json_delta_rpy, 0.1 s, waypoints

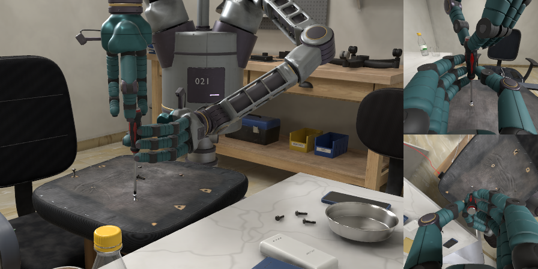R 839 -260 220, 1 1 -100, -99 -10 -1, 36, tips 0 -33 232, 37 30 235, 0 31 235, -37 31 234. L 827 -238 125, 74 -67 -1, -67 -74 0, 18, tips 0 26 232, 37 -27 235, 0 -21 235, -37 -14 234. Camera 2074 -177 461, -97 8 -25, 8 100 1

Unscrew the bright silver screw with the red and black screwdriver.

{"right": {"position": {"x": 0.1, "y": -0.5, "z": -0.2}, "rotation": {"roll": -0.4, "pitch": 0.3, "yaw": 0.5}, "thumb": {"thumb_x": 0.0, "thumb_y": 0.1, "thumb_z": 0.1}, "index": {"index_x": 0.0, "index_y": -0.6, "index_z": -0.8}, "middle": {"middle_x": 0.0, "middle_y": -0.1, "middle_z": 0.1}, "ring": {"ring_x": 0.0, "ring_y": 0.0, "ring_z": -0.1}}, "left": {"position": {"x": 0.2, "y": -0.2, "z": -0.8}, "rotation": {"roll": 0.1, "pitch": 0.1, "yaw": 0.3}, "grip": 0.01, "thumb": {"thumb_x": 0.0, "thumb_y": -4.1, "thumb_z": -1.4}, "index": {"index_x": 0.0, "index_y": 3.5, "index_z": -1.1}, "middle": {"middle_x": 0.0, "middle_y": 2.5, "middle_z": -1.4}, "ring": {"ring_x": 0.0, "ring_y": 2.8, "ring_z": -1.3}}}
